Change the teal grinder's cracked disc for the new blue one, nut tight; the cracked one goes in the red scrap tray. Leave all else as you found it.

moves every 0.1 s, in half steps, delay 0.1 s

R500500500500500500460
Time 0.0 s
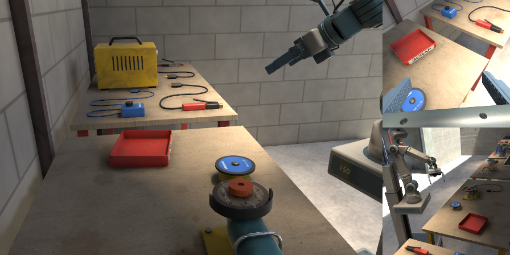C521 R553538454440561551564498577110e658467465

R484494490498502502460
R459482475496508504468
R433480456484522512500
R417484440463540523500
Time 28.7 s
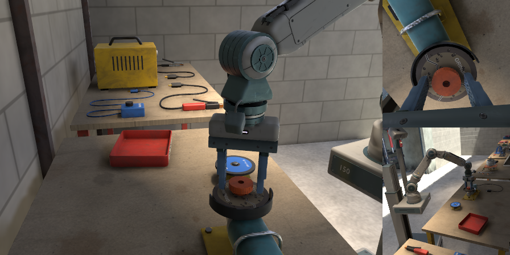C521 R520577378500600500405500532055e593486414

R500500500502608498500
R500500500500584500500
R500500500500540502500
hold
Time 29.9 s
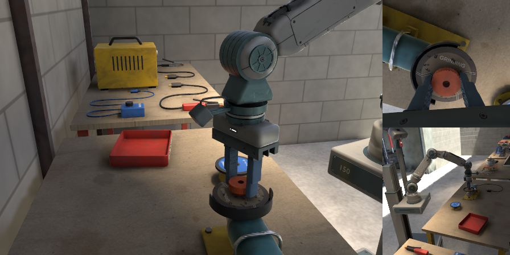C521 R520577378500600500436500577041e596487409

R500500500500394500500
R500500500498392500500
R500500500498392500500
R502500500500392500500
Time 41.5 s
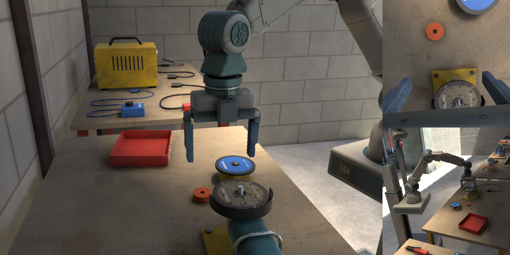C521 R513571392500600500599500516110e581486442

R525500449
R511500476
hold
hold
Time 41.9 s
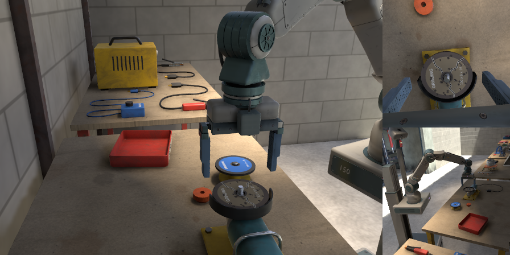C521 R519571380500600500599500516110e581486436

hold
R500520500
R500538500e484510504
R500542500
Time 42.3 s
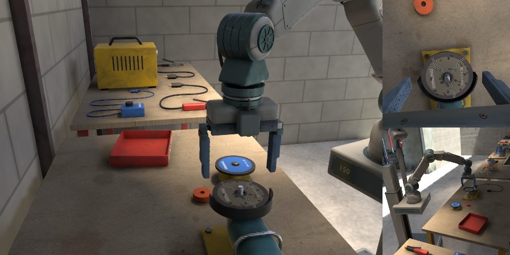C521 R519572381500600500599500516110e581487436

R500534502
R500524502
R500518500
hold
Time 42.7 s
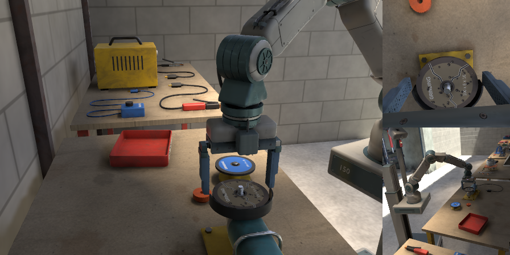C521 R519580381500600500599500516110e578489437

hold
R500500502500500500460
R500500502500500500460
R498500500500500500460
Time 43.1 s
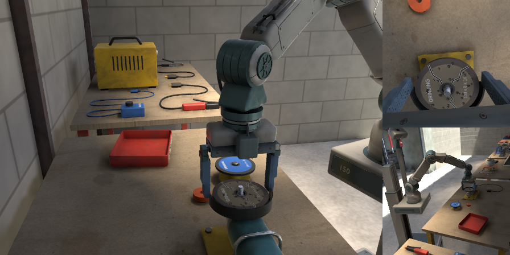C521 R519581381500600500599500516098e578489436

R500500500500500500490
R500498500500500500490
R500488500500500500490
R500474500
R500460500
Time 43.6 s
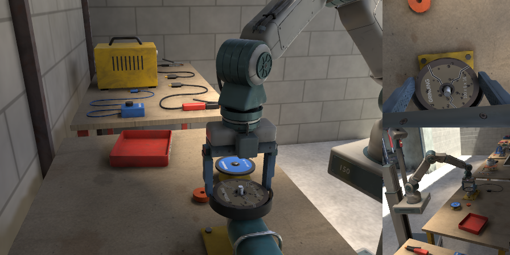C521 R519580381500600500599500516098e578489437

R500456500
R500470500
hold
hold
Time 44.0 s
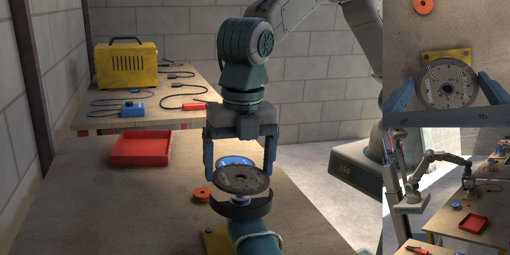C521 R519573381500600500599500516098e580487437

hold
hold
R483500528500510500500
R467500557500520500500
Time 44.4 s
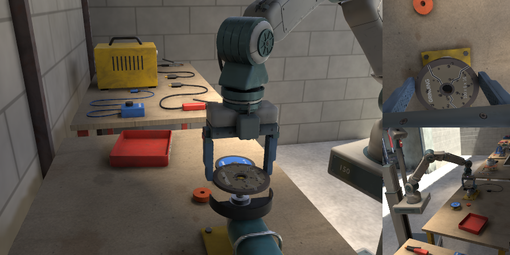C521 R519573381500600500599500516098e580487437

R454498581498528500500
R450498591500534500500
R446498595500536500500
R444500595500534500500
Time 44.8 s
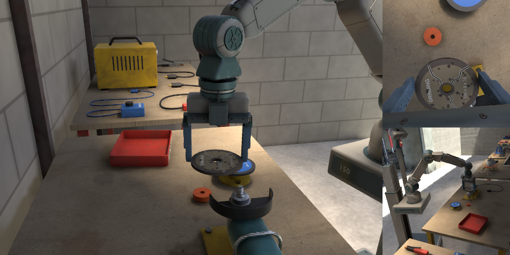C521 R509573399500600500600500493098e579487443

R446500595500534500500
R446500595502536500500
R446502595502536500500
R446506595500534500500
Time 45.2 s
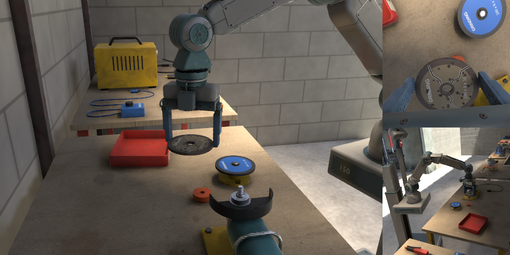C521 R497573420500600500594500467098e576489449

R448514595500534500500
R448518593500536500500
R448526591500536500500
R448532591500534502500
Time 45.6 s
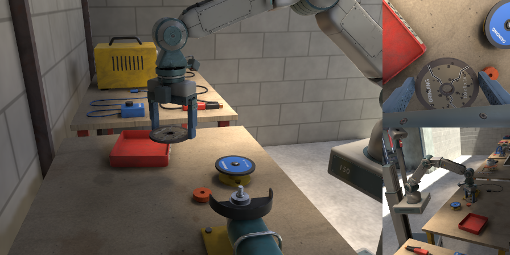C521 R486576440501600500582499443098e570495455

R448534589500534502500
R448534589500536500500
R448536589500536500500
R450536587502534500500
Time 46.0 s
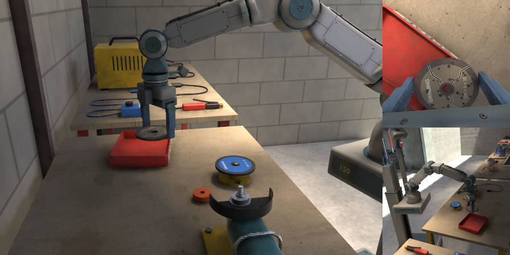C521 R475583460501600499565499424098e561505461

R458530577502530500500
R466524561500524502500
R481514536500512502500
hold
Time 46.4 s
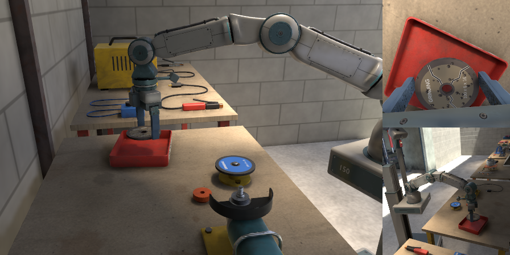C521 R466590475500600500548500412098e554520467

hold
R500498498500500500500
hold
hold
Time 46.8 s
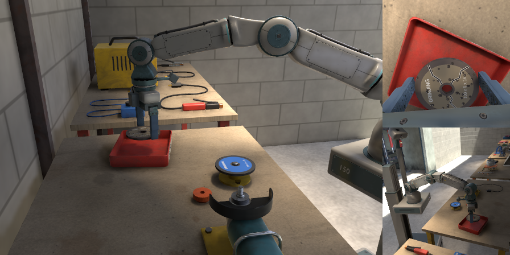C521 R466590475500600500548500412098e553522467

R500524498
R500550500
R500556500
R502544500
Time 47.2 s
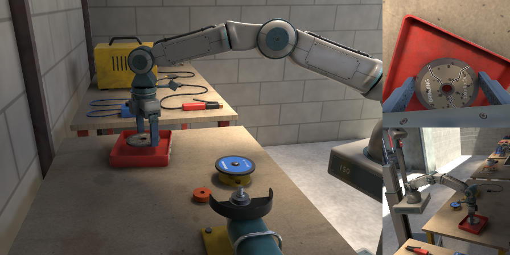C521 R466597475500600500548500412098e552523467

R502532500
R500522500500500500513
R500510500
hold
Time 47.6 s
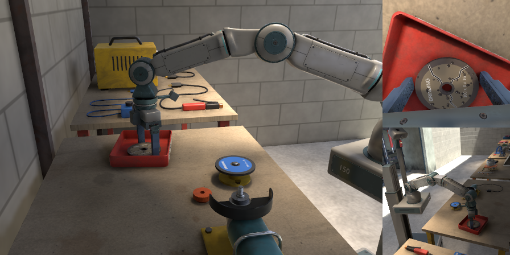C521 R466603475500600500548500412110e551526468

hold
hold
hold
R500468500
R502438498
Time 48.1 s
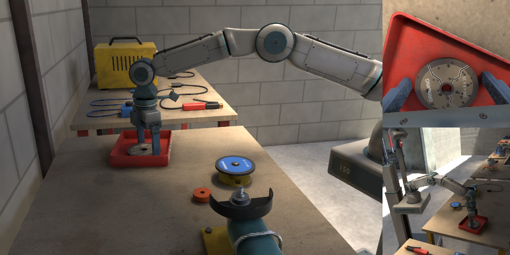C521 R466603475500600500548500412110e551526468

R518420488500490500500e524450501
R541426475500480500500e540422503
R565448462500476500500
R583476448500474500500
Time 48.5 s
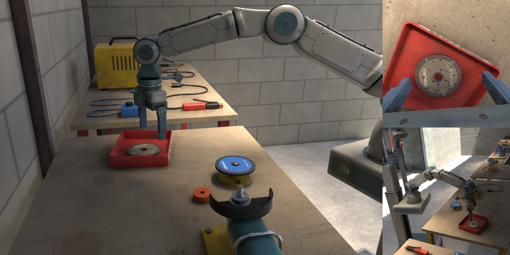C521 R472587472500600500556500417110e557515468

R589494442500472500500
R591498444500472500500
R593500444500472498500
R593500444500472498500
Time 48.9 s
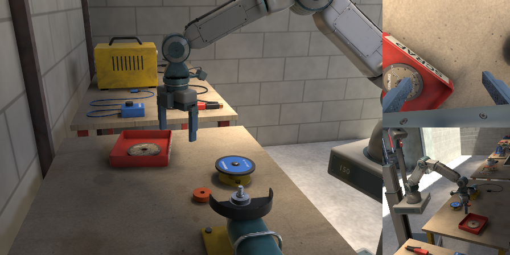C521 R491586460499600500572501430110e571495465

R593500442500472498500
R593502444500472500500
R591502444500472500500
R589500446500472498500
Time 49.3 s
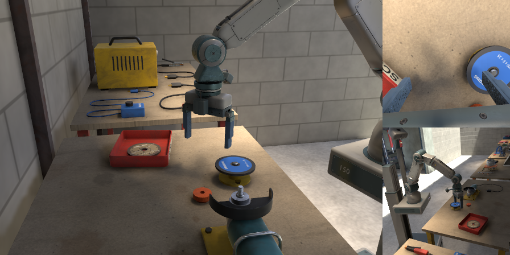C521 R511586447499600500585501447110e584483462

R577500452498476498500
R561500463498482498500
R534500481500490498500
hold
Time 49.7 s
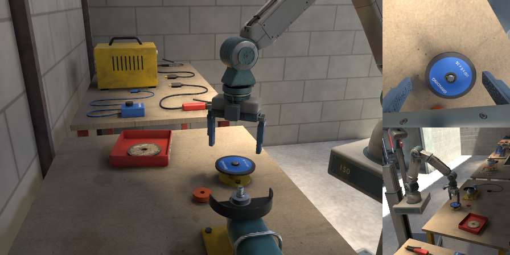C521 R526586438500600500592500461110e594476458

hold
hold
R500520500
R500538500
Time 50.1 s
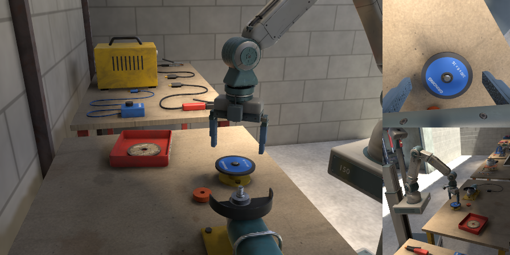C521 R527586437500600500592500462110e595476458

R498542500
R500534500
R500524500500500502500
R500516500
